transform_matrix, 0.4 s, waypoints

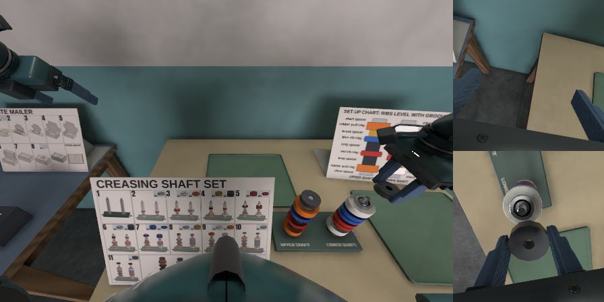R 321 -374 1062, 0 1 -100, 100 -4 0, 44. L 502 409 1198, 62 0 -79, 0 -100 0, 110. Base. Head 0 41. Camera 113 0 1360, 75 0 -66, 0 -100 0
right matrix: 0.044 0.999 0.004 0.321 0.999 -0.045 0.011 -0.374 0.011 0.003 -1.000 1.062; gripper: 0.044
left matrix: 0.788 -0.003 0.615 0.502 -0.004 -1.000 0.000 0.409 0.615 -0.002 -0.788 1.198; gripper: 0.110
base: 0.000 0.000 0.000
head: -0.001 0.722

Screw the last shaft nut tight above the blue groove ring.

right matrix: 0.016 1.000 0.000 0.319 1.000 -0.016 0.009 -0.374 0.009 0.000 -1.000 1.055; gripper: 0.034
left matrix: 0.789 -0.003 0.615 0.502 -0.004 -1.000 0.000 0.409 0.615 -0.003 -0.789 1.197
